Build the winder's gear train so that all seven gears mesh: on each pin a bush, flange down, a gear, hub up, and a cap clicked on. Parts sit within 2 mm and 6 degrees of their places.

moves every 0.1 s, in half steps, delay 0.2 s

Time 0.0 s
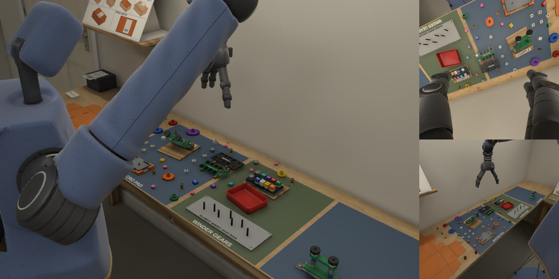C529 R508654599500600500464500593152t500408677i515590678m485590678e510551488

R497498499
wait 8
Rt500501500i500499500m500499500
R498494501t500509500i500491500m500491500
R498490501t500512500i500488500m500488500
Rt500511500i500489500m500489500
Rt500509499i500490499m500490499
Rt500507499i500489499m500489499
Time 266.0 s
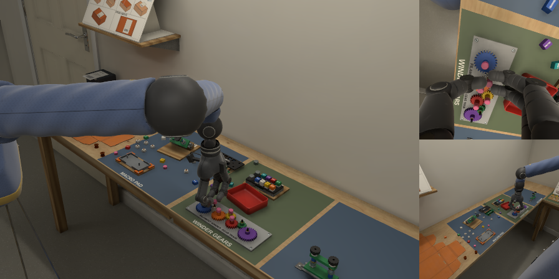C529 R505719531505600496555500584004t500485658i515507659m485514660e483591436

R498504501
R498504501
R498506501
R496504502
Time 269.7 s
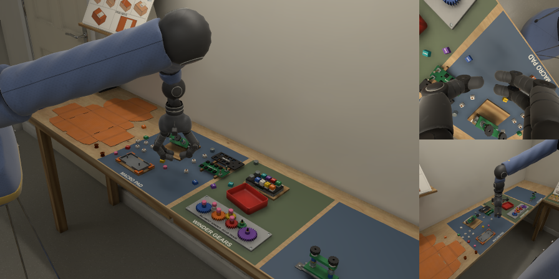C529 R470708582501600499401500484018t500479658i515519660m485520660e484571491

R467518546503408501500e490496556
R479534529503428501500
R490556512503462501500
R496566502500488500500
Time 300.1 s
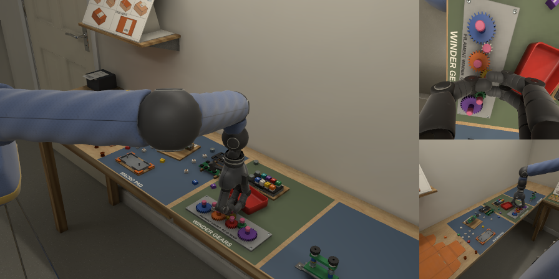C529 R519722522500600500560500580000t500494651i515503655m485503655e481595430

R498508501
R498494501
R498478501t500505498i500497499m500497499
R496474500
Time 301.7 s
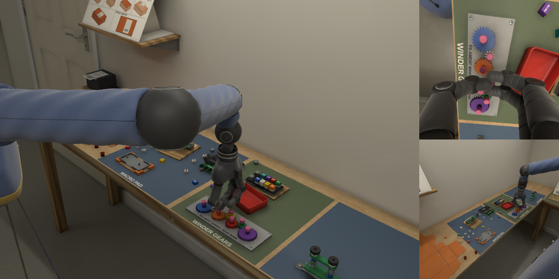C529 R511718523500600500571500571000t500495654i515504657m485504657e480593427

R498516501t500496502i500503501m500503501
R498520501t500495503i500504502m500504502
R496520502t500496502
R496526502t500501501i500498499m500498499
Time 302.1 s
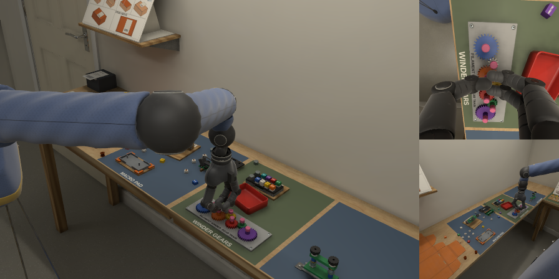C529 R510721523500600500572500569000t500493654i515506658m485506658e480595427

R498530501t500507498i500493496m500492495
R498532501t500510497i500490495m500489494
R498532501t500509498
R498526501t500509499
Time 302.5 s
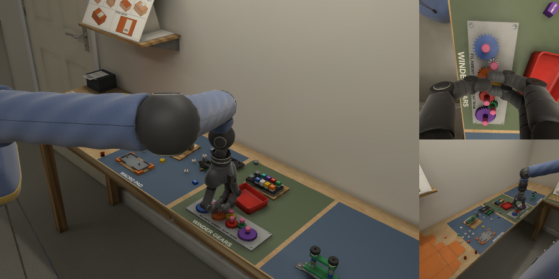C529 R510722523500600500572500569000t500493651i515505656m485506657e480597427

R499514503i500494498m500493497
R499500503m500493498
R499486503t500508499e497492495
R496474504t500507498e496484497
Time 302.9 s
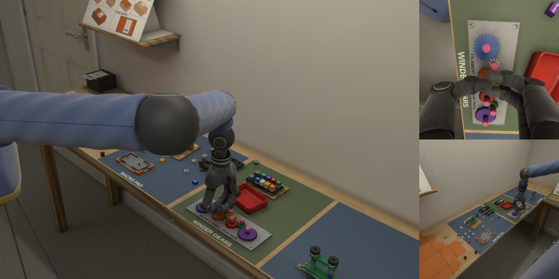C529 R510722523500600500572500570000t500494652i515503656m485503656e480597428

R488470517500486500500t500505497i500495497m500494496
R481476530500472500500t500501499i500498498m500497497
R482490536500466500500t500498501i500501500m500500499
R483504533500466500500t500495503i500504502m500503501
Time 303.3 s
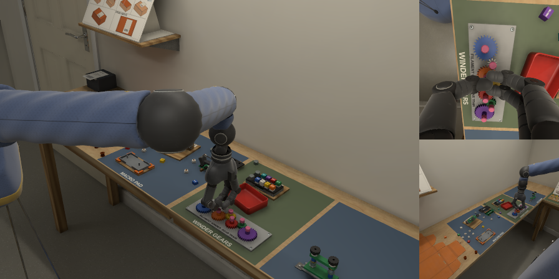C529 R509718526500600500567500574000t500495653i515504657m485504658e481593429

R488512521500478500500t500494504i500505503m500504502
R493514508i500504502
R496516502t500500501i500499500m500499500
R497518499t500508496i500493497m500493497e503510501
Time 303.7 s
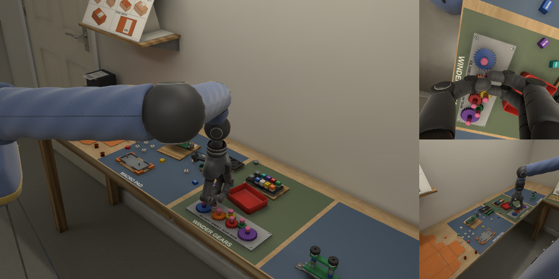C529 R506719531500600500552500586000t500490656i515508659m485507659e482594434

R498522501t500513493i500488494m500489494e504512503
R499526503t500511495i500489494m500490494e504516504
R502528504i500492495
R502532504m500494497
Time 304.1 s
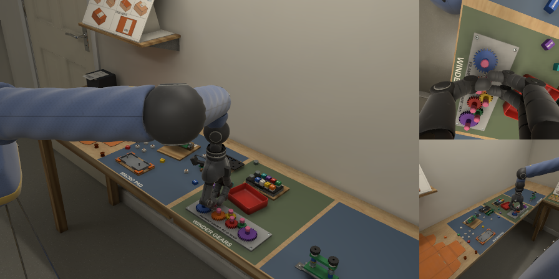C529 R506722530500600500552500586000t500493653i515503657m485503657e483594434

Rt500509498
R503528505i500495498
R503516505t500508498m500495498
R500502504i500496498m500496498
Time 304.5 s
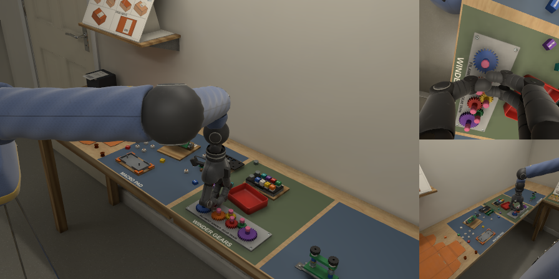C529 R506722530500600500552500586000t500493651i515502655m485502655e483595434

R500488504t500508498i500496498m500496498
R496474504500498500500i500496498
R479468506500486500500t500505498i500497498m500496498
R462474510502472499500t500502499i500499499m500499499e496482502
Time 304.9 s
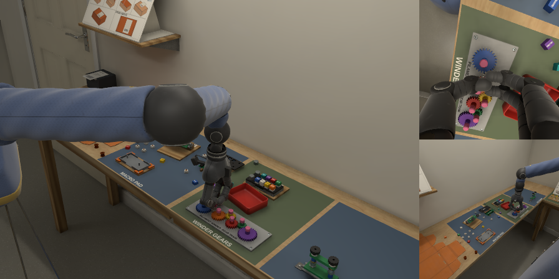C529 R507721531499600500552501586000t500494653i515503657m485503657e483594434

R454490512500466500500t500498501i500502501m500502501
R459504512500466500500t500495503i500504502m500505502
R475514508500478500500t500494504i500505503m500505503
R490516503i500504502m500504502
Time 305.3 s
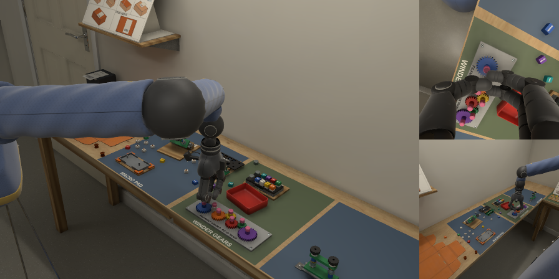C529 R500717533500600500534500594000t500493654i515505658m485505658e482591435

R497516499t500500501i500499500m500499500
R497518499t500508495i500493496m500493496
R496522502t500513493i500488493m500488493
R496526502m500489494
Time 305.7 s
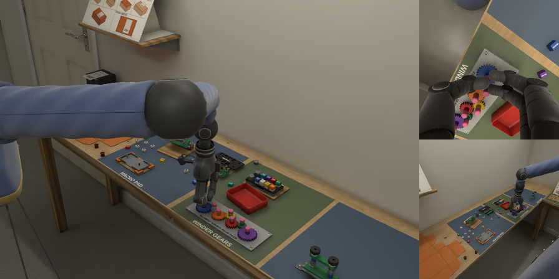C529 R498721533500600500528500596000t500490655i515508659m485508659e483593435

R498528501t500509498i500491496m500491496
R498530501i500493497
Ri500494498m500494498
R498528501t500508498
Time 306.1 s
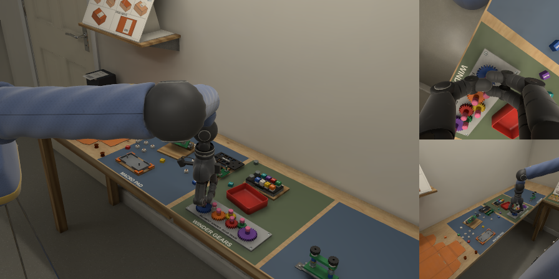C529 R498722533500600500528500596000t500494651i515503656m485503655e483594436

R498516501
R498502501t500507498i500495498m500495498e498496496
R498488501t500507498
R498476501
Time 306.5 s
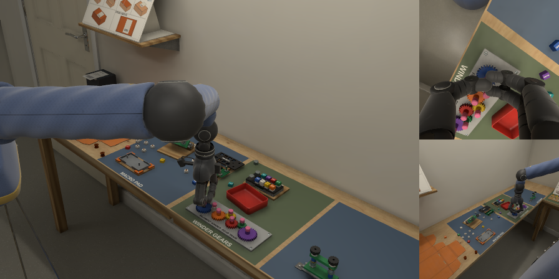C529 R498722533500600500528500596000t500494652i515503656m485503656e483593436

R496474502t500503499i500497499m500497499
Rt500500501i500501500m500501500
Rt500496502i500503501m500503501
Rt500493503i500505502m500505502
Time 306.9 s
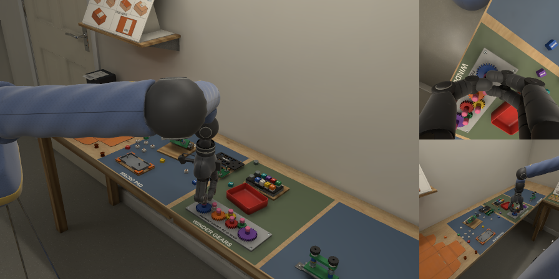C529 R498719534500600500528500596000t500494653i515504657m485504657e482591435

Rt500494503i500504502m500504502
Rt500497503i500502502m500502502
R496488502t500498502i500502501m500502501
R499470503t500491502i500510501m500510501
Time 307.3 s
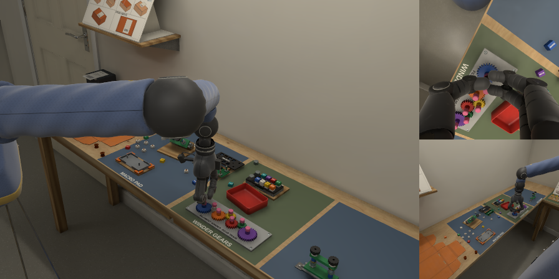C529 R498719534500600500528500596000t500488656i515509659m485509659e482591435

R506450513t500482502i500520501m500520501
R519438529t500480502i500519500m500519500
R535434547i500515500m500515500e505466542
R549438563i500507500e510464564
